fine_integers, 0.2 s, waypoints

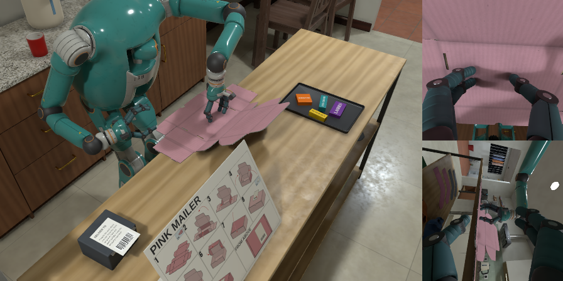R 300 -164 28, 39 91 13, -21 -5 98, 80, tips 0 -49 146, 12 48 147, -12 48 147. L 490 18 19, 0 1 -100, -3 -100 -1, 58, tips 0 38 145, 12 -37 146, -12 -38 146. Base. Camera 1178 -984 995, -43 60 -68, 81 58 0
30050,-16372,2826,2069,18124,19978,8004,0,-4910,14553,1151,4785,14684,-1152,4822,14668,48997,1772,1914,-31339,468,-73,5808,0,3785,14530,1152,-3697,14648,-1152,-3770,14640,0,0,0

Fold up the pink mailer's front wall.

31827,-12554,2726,2069,18124,19977,7965,0,-4907,14558,1151,4848,14681,-1152,4825,14672,49004,1860,503,-31394,495,-28,5812,0,3824,14532,1151,-3646,14784,-1152,-3518,14785,0,-15,-1
